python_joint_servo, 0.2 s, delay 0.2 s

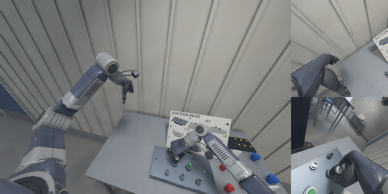R joints 33 53 -71 74 86 -88 -80, 452 -81 147, 0 0 -100, -41 91 0, 19, tips 15 22 124, 15 69 125, 6 45 63, -10 43 56, -22 42 50. L joints 44 89 -51 87 63 -99 32, 563 242 467, 0 0 -100, -100 0 0, 96, tips 15 12 123, 21 -106 124, 4 -106 125, -13 -107 122, -28 -104 102. Torso joints 735. Base. Camera 121 23 767, 82 21 -54, 25 -97 0
right.servo_j([0.578, 0.923, -1.248, 1.293, 1.498, -1.538, -1.399])
right.gripper.move(0.019)
right.move_thumb(0.015, 0.022, 0.124)
right.move_index(0.015, 0.069, 0.125)
right.move_middle(0.006, 0.045, 0.063)
right.move_ring(-0.010, 0.043, 0.056)
right.move_little(-0.022, 0.042, 0.050)
left.servo_j([0.763, 1.554, -0.895, 1.524, 1.092, -1.721, 0.558])
left.gripper.move(0.096)
left.move_thumb(0.015, 0.012, 0.123)
left.move_index(0.021, -0.106, 0.124)
left.move_middle(0.004, -0.106, 0.125)
left.move_ring(-0.013, -0.107, 0.122)
left.move_little(-0.028, -0.104, 0.102)
torso.move(0.735)
base.move(0.000, 0.000, 0.000)

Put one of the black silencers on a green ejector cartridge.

right.servo_j([0.573, 0.919, -1.249, 1.286, 1.494, -1.532, -1.404])
right.gripper.move(0.004)
right.move_thumb(0.017, 0.043, 0.119)
right.move_index(0.018, 0.049, 0.120)
right.move_middle(0.006, 0.045, 0.062)
right.move_little(-0.021, 0.042, 0.050)
